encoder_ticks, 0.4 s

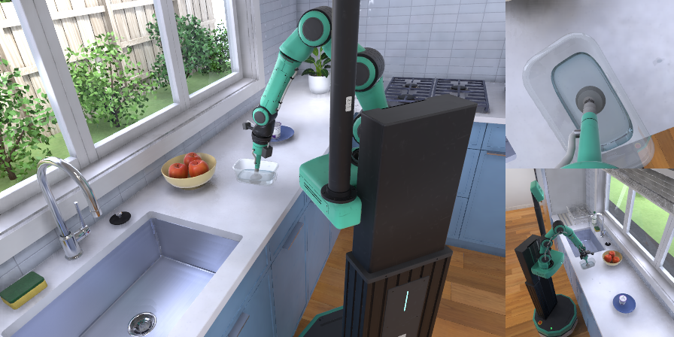R joints -43 16 20 116 1 15 -160, 355 275 970, 16 15 -97, 39 -92 -8, 0. Torso joints 796. Camera -718 571 1632, 85 -23 -48, -31 -95 -9
1562,2228,2271,3372,2056,2222,222,0,796

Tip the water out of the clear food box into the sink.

1443,2262,2258,3314,2050,2237,232,0,796
